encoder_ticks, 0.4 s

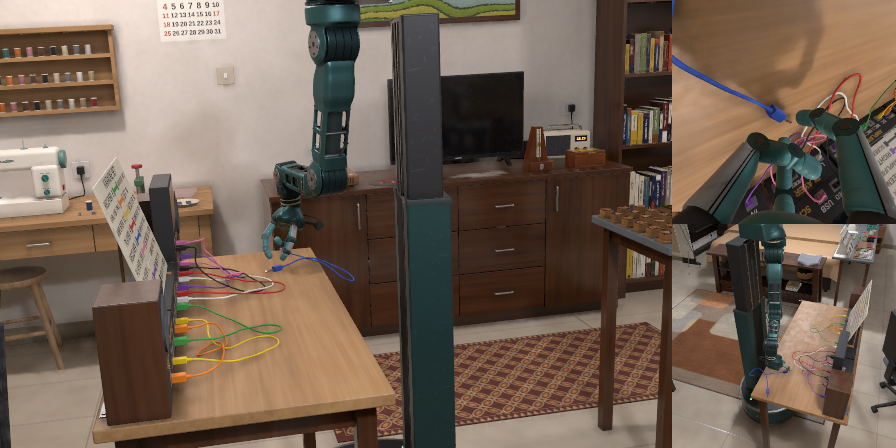R joints 66 7 87 -5 -90 -125, 256 -274 41, 30 49 -82, 43 70 57, 37, tips 0 30 107, 22 13 153, -22 13 153. Torso joints 792. Base. Camera 183 1849 628, -4 -97 -23, -100 6 -5
2802,2128,3039,1994,1023,631,37,0,30,107,22,13,153,-22,13,153,792,0,0,2048

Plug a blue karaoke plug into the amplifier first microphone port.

2814,2115,3062,1992,1009,683,37,0,30,107,22,13,153,-22,13,153,792,0,0,2048
